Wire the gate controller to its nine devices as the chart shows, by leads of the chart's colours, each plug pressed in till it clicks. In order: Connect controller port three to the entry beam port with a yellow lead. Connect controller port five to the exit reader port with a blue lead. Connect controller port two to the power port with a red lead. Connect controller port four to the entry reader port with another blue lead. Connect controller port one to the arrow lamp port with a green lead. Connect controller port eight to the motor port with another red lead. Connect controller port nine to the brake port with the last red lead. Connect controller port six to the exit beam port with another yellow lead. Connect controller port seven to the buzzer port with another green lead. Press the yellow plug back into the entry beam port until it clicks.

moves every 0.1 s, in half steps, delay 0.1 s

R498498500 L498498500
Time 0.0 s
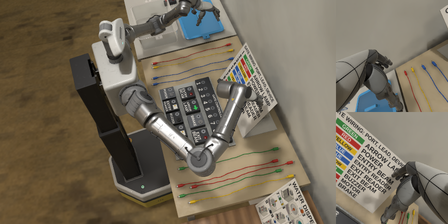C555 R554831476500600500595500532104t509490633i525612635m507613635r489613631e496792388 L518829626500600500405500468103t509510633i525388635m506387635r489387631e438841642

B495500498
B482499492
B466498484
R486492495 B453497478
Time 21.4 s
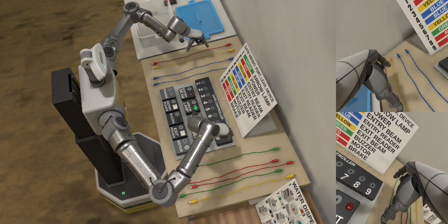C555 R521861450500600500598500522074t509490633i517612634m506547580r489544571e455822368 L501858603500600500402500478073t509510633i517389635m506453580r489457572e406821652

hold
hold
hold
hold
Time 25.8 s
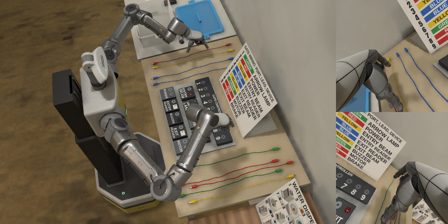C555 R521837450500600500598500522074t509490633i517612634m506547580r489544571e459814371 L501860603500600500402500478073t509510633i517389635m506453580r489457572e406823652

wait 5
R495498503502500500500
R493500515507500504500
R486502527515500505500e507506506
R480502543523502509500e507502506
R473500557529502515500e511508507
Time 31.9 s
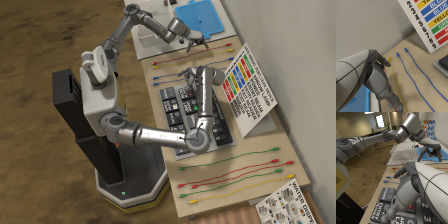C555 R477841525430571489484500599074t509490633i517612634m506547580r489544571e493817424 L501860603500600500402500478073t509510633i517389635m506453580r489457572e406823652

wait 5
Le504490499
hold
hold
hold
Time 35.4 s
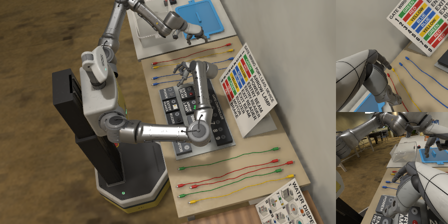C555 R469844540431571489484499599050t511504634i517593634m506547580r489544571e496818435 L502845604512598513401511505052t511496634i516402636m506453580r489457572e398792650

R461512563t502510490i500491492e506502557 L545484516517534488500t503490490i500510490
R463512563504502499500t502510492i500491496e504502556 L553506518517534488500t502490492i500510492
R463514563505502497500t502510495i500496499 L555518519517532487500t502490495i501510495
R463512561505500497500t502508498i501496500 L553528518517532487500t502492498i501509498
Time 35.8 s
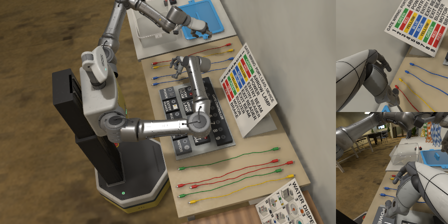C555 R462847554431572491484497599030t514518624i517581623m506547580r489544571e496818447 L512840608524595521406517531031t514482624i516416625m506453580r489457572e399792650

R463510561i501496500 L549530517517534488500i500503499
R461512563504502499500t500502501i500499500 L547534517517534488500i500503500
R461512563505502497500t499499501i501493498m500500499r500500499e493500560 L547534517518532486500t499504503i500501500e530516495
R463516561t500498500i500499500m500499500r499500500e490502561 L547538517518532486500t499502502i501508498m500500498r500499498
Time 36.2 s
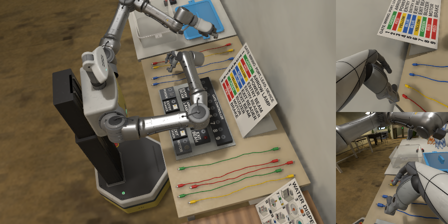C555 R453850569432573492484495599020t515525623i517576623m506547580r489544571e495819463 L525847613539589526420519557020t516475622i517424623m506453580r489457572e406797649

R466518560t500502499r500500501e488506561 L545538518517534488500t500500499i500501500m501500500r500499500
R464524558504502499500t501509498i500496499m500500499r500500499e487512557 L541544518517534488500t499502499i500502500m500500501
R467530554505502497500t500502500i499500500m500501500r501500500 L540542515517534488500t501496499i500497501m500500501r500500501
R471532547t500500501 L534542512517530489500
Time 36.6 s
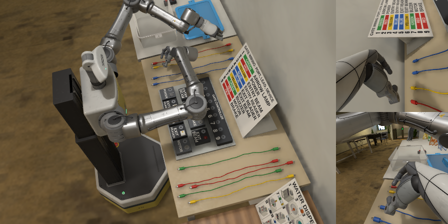C555 R446855582433574494484494598014t516529622i518572623m506547579r489544571e492821475 L535856617552581525438517577021t515477623i518427623m507453580r489456571e412797647

R475532539t500497501i500503501m500500501r500500501 L532534513515526489500i500499500e542494479
R477538536504502499500t500499500 L528538513517524489500
R477546538505502497500 L529546509517528489500
R477554538 L528552511519532490500
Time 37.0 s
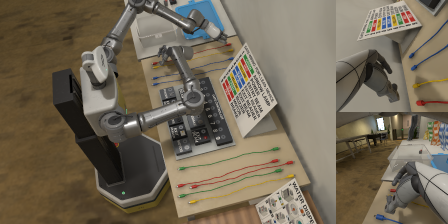C555 R442861590434575495484493598018t516527622i518574623m507547580r489544571e490824481 L542863620562575523453513587018t516473623i518426623m507453580r489456571e418798644

R474558535502500498500 L528556511517534488500
R475562529505500497500 L528554511517532487500
R472562522e481536529 L527554508517528489500
R474558515e483532523 L523550505512522492500
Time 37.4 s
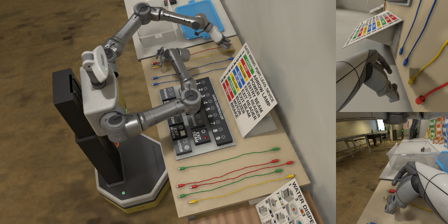C555 R437875599435576497484491598018t516527622i518575623m507547580r489544572e485833490 L550876622573566515478503597017t516473623i518426623m507453580r489456571e424824643

R476550507e486528515 L518542502
R484536500 L512530501502502498500
R490516498 L506514499
hold
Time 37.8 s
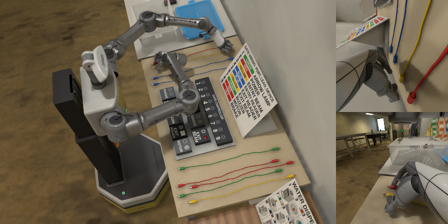C555 R433885601435576497484490598018t516527622i518575623m507547580r489544572e484837492 L553884623576564512485500599017t516473623i518426623m507453580r489456571e428831640

hold
R498498498
hold
hold
L497494495
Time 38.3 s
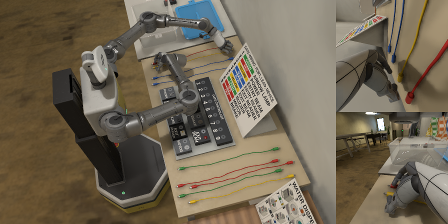C555 R432885601435576497484490598018t516527622i518575623m507547580r489544572e484837492 L554884623576564512485500599017t516473623i518426623m507453580r489456571e428831640

hold
L497494497
hold
hold
R500502498500504500500t500501500i499499500 L499502496500488500500t500498499i500501500
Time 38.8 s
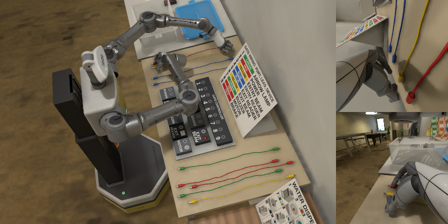C555 R432885601435576497484490598018t516527622i518575623m507547580r489544572e484837492 L553884623576564512484500599017t516473623i518426623m507453580r489456571e428830640

R500504500500508500500t501505500i500496500 L499506496502478500500t501495499i500504500e502472502
R500506500500510500500i500495500 L499506496502472500500t501495500i500505500
R500508498500508500500t501505500i501495500 L498506498500474498500t501496500
R498510498t501505500i501495500 L497510497498484498500t501496500i501505500
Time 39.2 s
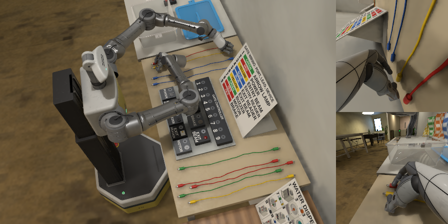C555 R433886601435576500489491599012t516531622i518571624m507547580r489544572e484836491 L554886624573564524470499595011t517469622i518429623m507453580r489456571e428822641

R498514498502502498500t501505500i501495500 L497514497t501495500i501505500
R498516500t501505500i500495500 L497516497
R498512498t501505500i500495500 L497516497t500496500i500505500
R498506498t501505500i500495500 Lt501496500i500505500
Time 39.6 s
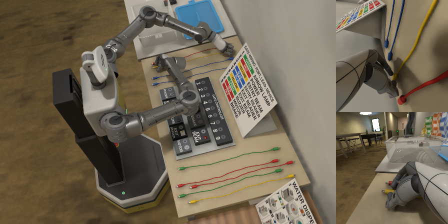C555 R433890602435576502491490599003t517537622i519566624m507547580r489544572e484838491 L553889624572564527465500594004t517464622i519434624m507453580r489456571e429822641

Rt501505500i501495500 L497500495t500499500i499500500
Rt500504499i501495498r500500499 Lt501492497i502508496m500500499r500500499
Rt501513494i502486492m500500497r500500497 Lt501483493i503516491m500500497r500500497
Rt502521490i504479487 Lt503477490i505522487m500500496
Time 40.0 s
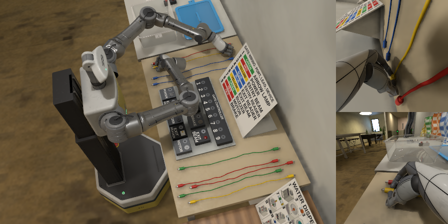C555 R433890601435576502491490599000t518539623i519564624m507547580r489544571e484838491 L553890624572564527465500594001t518462622i519436623m507453579r489456571e429822641

Rt503523489i505478487m500500496r500500497 Lt502478491r500500497
Rt503524489i505478487m500500497r500500497 Lt502478490i505522487m500500497r500500497
Rt503524488m500500497r500500497 Lt502478490m500500497r500500497
Rt503524488m500500497r500500497 Lt502478490m500500497r500500497
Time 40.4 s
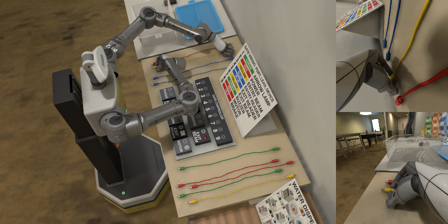C555 R433890601435576502491490599000t518539623i519563623m507547575r489544567e484838491 L553890624572564527465500594000t518461621i519436623m507453575r489456567e429822641

Rt503524488m500500497r500501497 Lt502478490m500500497r500499497
R498494498t502520491i504482490m500500497r500501497 L497494495t502478490m500500497r500499497
R505474497t501514494i502487494m500500497r500501497e500504502 L490470491t502478490m500500497r500499497e500470500
R513450497500500498500t501512495i502490495m500500497r500501497e507474497 L478440487500500502500t502478490m500500497r500499497
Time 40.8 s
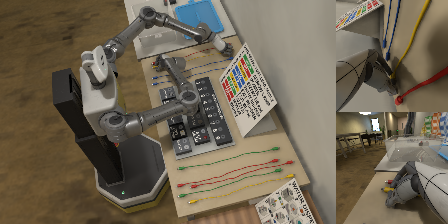C555 R433890601435576502491490599000t518539623i519563623m507547572r489544564e484838491 L553890624572564527465500594000t518461621i519436623m507453572r489455563e429822641

R524432493507494489500t501512495m500500497e512454494 L466416478495498513500t502478491m500499498
R530424493515488481500t501512495m500501498r500501498 L458412470490498524500t502478491m500499498r500499499
R537424492518484475500t501512495r500501499 L454410467489496530500t502478490m500499499r500499499
R539426492518484473500t501512495m500502499 L454414467489496532500t502478490
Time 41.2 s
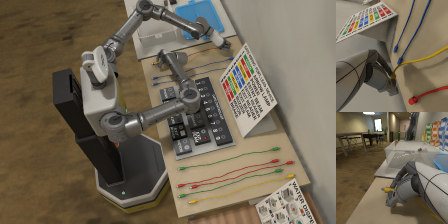C555 R438878601441581503486486598000t518539623i519563623m507547568r489546561e486830489 L547876621566570525465500594000t518461622i519436623m507452569r489454561e425807642

R539428492519484471500t501512495 L454416469487498532500t502478490e486452497
R539428490519482471500t501512495 L453418465487498532500t502478490
R540430487519482471500 L452420456487498532500t502478490
R541432483521482472500e510470482 L455428447487498532500t502478490
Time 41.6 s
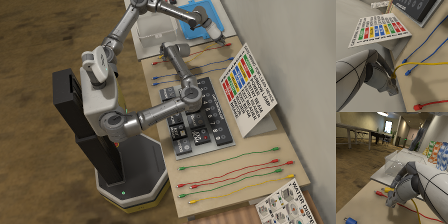C555 R448862600460591510469476592001t518539623i519563623m507549567r489546560e489821485 L536858613547586519462500592000t518461622i519436623m507452568r489453560e420793641

R543438473521484472500e511470472 L459438435487498532500t502478490
R543444463518484473500e512478464 L464450424489496532500t502478490e516482485
R544454451518484473500e515488452 L470466413489496532500t502478490e534474469
R542466442518482473500t501513495i502488495e517496442 L476480408487498532500t502478490e539476462
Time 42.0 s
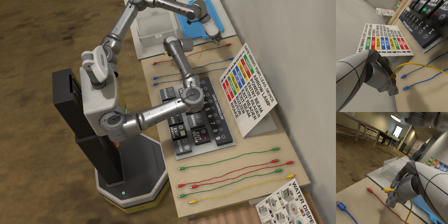C555 R459849594477595519453472583001t518539623i519563623m507549567r489546560e492815476 L527847600527596512460500591000t518461622i519436623m507452568r489453560e423786638

R540478431519482471500t502516493i503486493 L480486405487498530500t502478490e544484461
R537484426519482471500t502518492i503484492 L481490405487498532500t502478490e548494462
R533492426518484473500t502520490i503482490 L479494405487498532500t502478490e550498460
R531496425518484473500t502522489i503480488 L481496405487498530500t502478490e548500460
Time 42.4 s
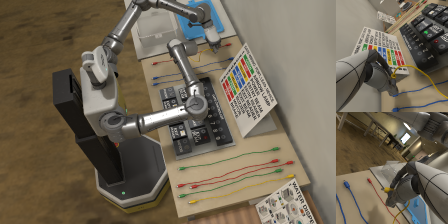C555 R468845581494595531437472572000t518540623i520563624m507549567r489546560e495816460 L522845580505600503458499591000t518461622i519436623m507452568r489453560e431783630

R532498423518482473500t503524488i504478487 L481496405487496530500t502478490e549502458
R532498421518482473500t503524488 L480496407487496530500t502478490e549506458
R534498422516484473500t503524488 L480496407487498530500t501478490e549510456
R534500424517484471500t503525488 L480498407487498530500t501478490e549512454
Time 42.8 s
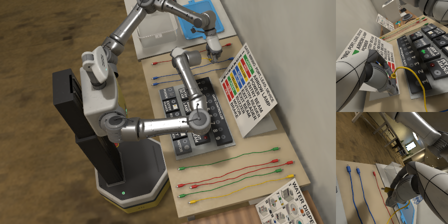C555 R476845566508589544424476560000t518539623i519563624m507549567r489546560e496819442 L517845561483598494456498590000t518461622i519436623m507452568r489453560e440782622

R532508423518482473500t503525488 L481500405487496530500t501478490e551528458
R531518427518482473500t503525487 L482508408487496530500t501478490e549548466
R526538438518482473500t503525487 L482526416487498530500t501478490e550568470
R521558453518484473500t503525487 L485546429487498530500t501478490e545574471
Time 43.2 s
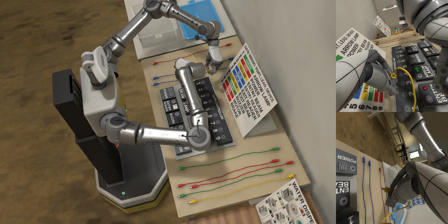C555 R482846553517581556414484549000t518540623i519563624m507549567r489546560e494824429 L513845543465593486455497589000t518461622i519436623m507452568r489453560e447787616

R511574472518484473500t503525487 L492570455487496530500t501478490e542596479
R501580488516484473500t502520491i503483491 L496586481487496528500t501478490
R497578497513488480500t501514493i502488494m500500499r500501499 L498594498489498522500t501478490
R496570501507494487500t501511495i500490496 L500584502493498515500t501478490
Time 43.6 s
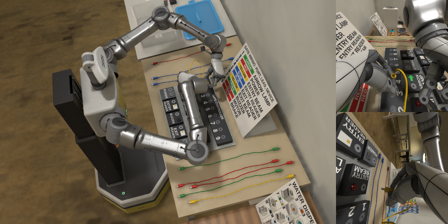C555 R486862546525567570407498536000t518540623i524563624m507549567r489546560e489841418 L511861533445580477454494589000t518461622i519436623m507452568r489453560e456808611

R496556501503498495500t501510495i496489494 L498564502t501478490
R496538499t502512495m500500501r500500501 L496546501t501478490
R496518499t502511495i502489494 L496524499t501478490
L498508500500500500500t501478490e507502489
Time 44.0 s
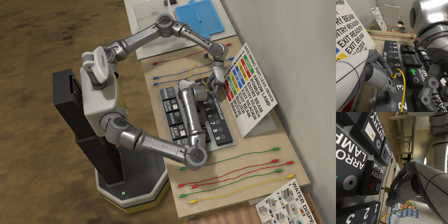C555 R485872546526564572406500534001t518540622i518564625m507549567r489547560e488847418 L511874533441577474454494589000t518461622i519436623m507452568r489453560e457816611

Lt501478490e504496491
R498498500 Lt501478490
Lt501478490
Lt501478490
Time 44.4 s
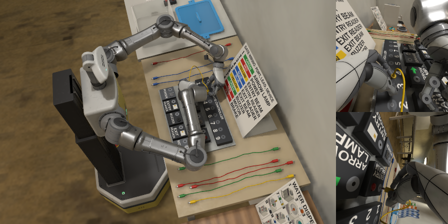C555 R485873546526564572406500534001t518540622i518564625m507549568r489547560e488847418 L511874533441577474454494589000t518461622i519436623m507452568r489453560e457815610

R498498502 L498498502t501478490
Lt501478490
R498498502 Lt501478490
Lt501478490
Lt501478490
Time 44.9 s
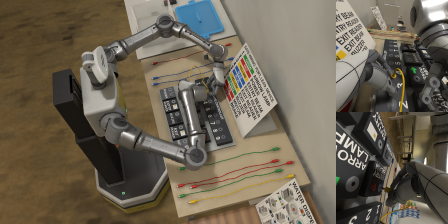C555 R485873547526564572406500534001t518540622i518564625m507549568r489547560e488847418 L511874533441577474454494589000t518461622i519436623m507452568r489453560e457815610

Lt501478490
R496500499505500497500 L496500501t501478490
R495502497514500493500 L495500503502500498500t501478490
R495502493521500490500 L497500505503500497500t501479490
R495502493523500491500 L497500503503500497500t501479490
R495504495518500492500 L497504503503500497500t501478490
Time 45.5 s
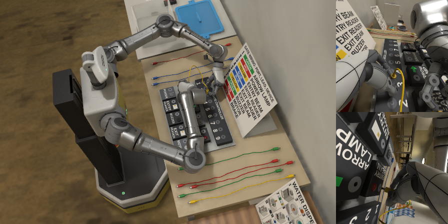C555 R485873546529555578406501534001t518540622i518564625m507549568r489547560e484852414 L511875534442578475454494589000t518461622i519436623m507452568r489453560e456814611

R496508499 L497508503502500498500t501478490
R498510500 L498510502t501478490
R498512502 L498510500t501479490
R498508500 L498506500t501479490
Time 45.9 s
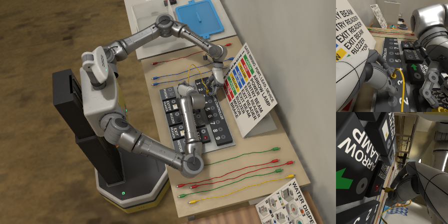C555 R485874546530550581406501534001t518540622i518564625m507549568r489547560e483855412 L511876534443578476454493588000t518461622i519436623m507452568r489453560e456815611

Lt500479490
Rt502513495i503486492 Lt500479491
R498502502500500500500t502516494i504483491 Lt500479490
Rt502518492i504481489 Lt500479490
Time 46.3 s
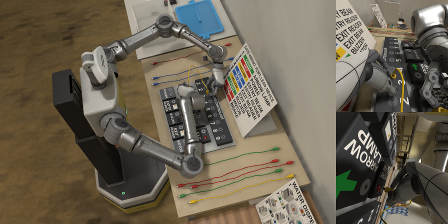C555 R485875546531550581406501534000t518540622i519564625m507549568r489547560e482856412 L511877534443578476454493588000t518461622i519436623m507452568r489453560e456816611

Rt502520491i502479487 Lt500479490
Rt503521489i501477485 Lt500479490
Rt502516492i502482489 Lt500479491
Rt502511495i501487493m500500499r500500499 Lt500479491
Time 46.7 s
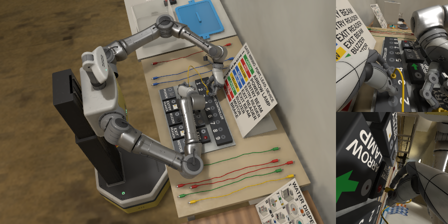C555 R485876546530550581406501534000t518540623i519564625m507549568r489547560e482856412 L511877534443578476454493589000t518461622i519436623m507452568r489453560e456816611

Ri503488494 Lt500479490
Ri502488494 Lt500479490
Lt500479490
Rt502512495i502487493m500500501r500500501 Lt500479490
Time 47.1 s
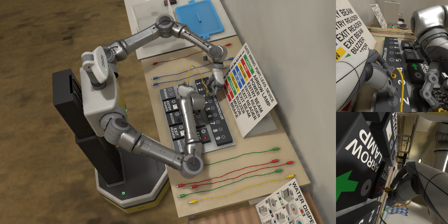C555 R485875546530550581406501534000t518540622i519564625m507549567r489547559e482856412 L511877534443578476454493588000t518461622i519436623m507452568r489453560e456816611

Rt502511496i503488494 Lt500479490
Ri502488494 Lt500479490
R498498500t502512495i502487493 Lt500479490
Rt502511496i501488494 Lt500479490
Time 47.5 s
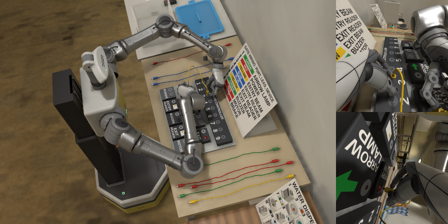C555 R485875546530550581406501534000t518540623i519564625m507549568r489547560e482856412 L511877534443578476454493588000t518461622i519436623m507452568r489453560e456816611

Lt500479490
Lt500479490
Rt502511495 Lt500479490
Lt500479490
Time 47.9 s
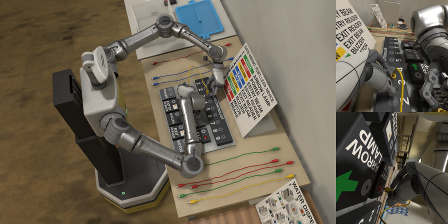C555 R485875546530550581406501534000t518540623i519564624m507549568r489547560e482856412 L511877534443578476454493589000t518461622i519436623m507452568r489453560e456816611

Lt500479490
Lt500479490i505523486
Lt500479490
Lt500479490
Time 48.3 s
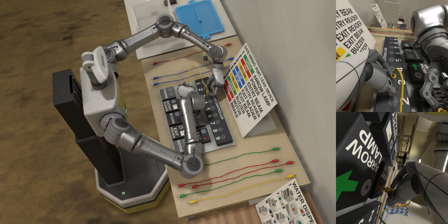C555 R485875546530550581406501534000t518540623i519564624m507549568r489547560e482856412 L511877534443578476454493588000t518461622i519436623m507452568r489453560e456816611

Lt500479490
R498502502 L496504501t500479490
R498508502 L496510501t500479490
R498514500t502512495i503487493 L498514502t500479490
R498516500t502514494i503485492 L498516502t500479491
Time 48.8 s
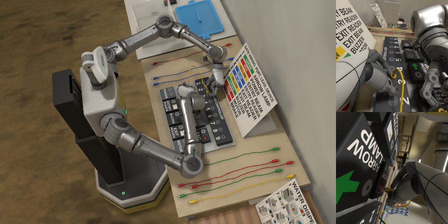C555 R485876546531549582406501534000t518540622i518564624m507549568r489547560e482856412 L511878534443579476454493588001t518461621i519436623m507452568r489453560e456816611

R498516500t502517493i503482490 L496518501t500479491
R500514502t503519491i504480488 L496518501t500479491
R500512502t503521490i505478487 Lt500479491
Rt503524489i505476485 Lt499478491
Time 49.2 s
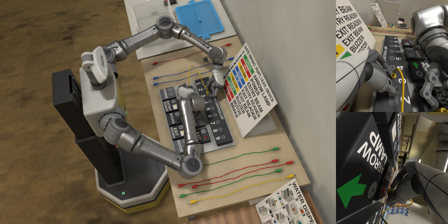C555 R485878546531549582406501534000t518540622i518564624m507549568r489547560e482858412 L511880534443579476454493588001t518461621i519436623m507452568r489453560e457818611

Rt503524489 Lt499479491
Rt503524489 Lt499479491
Rt503523488 Lt499478491
Rt503523488 Lt499478491
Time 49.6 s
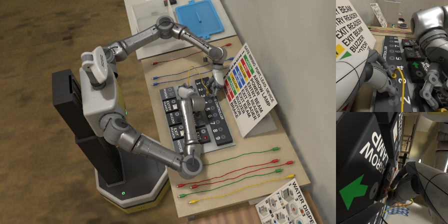C555 R485879546531549582406501534000t518540623i519564625m507549568r489547560e481858412 L511880534443579476454493588001t518461621i519437623m507452568r489453560e457818611

Rt503523488 Lt499478491
Rt503523489 Lt499478491
Rt503523489 Lt499478491
Rt503523489 Lt499478491
Rt503523489 Lt499478491
R498506500t503523489 Lt499478491
R498508500t503523489 Lt499478491
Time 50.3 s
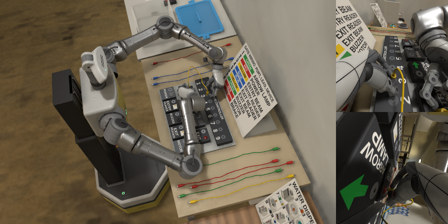C555 R485879546531549582406501534000t518540623i519564625m507549568r489547560e481858412 L511880534443579476454493588001t518461621i519437623m507452568r489453560e457818611

R498510500t503523489 Lt499478491
Rt503523489 Lt499478491
R500510502t503523488 Lt499478491
Rt503523488 Lt499478491
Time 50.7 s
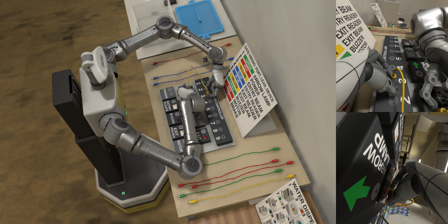C555 R485879546531549582406501534000t518540623i519564625m507549568r489547560e481858412 L511880534443579476454493588001t518461621i519437623m507452568r489453560e457818611

Rt503523489 Lt499478491
Rt503523489 Lt499478491
Rt501512495i502487493 Lt499489496i502512494
R500502500t500500499i500499500 L498508502t500501500i500501500
Rt500499500i500501500 L498506502i500499500
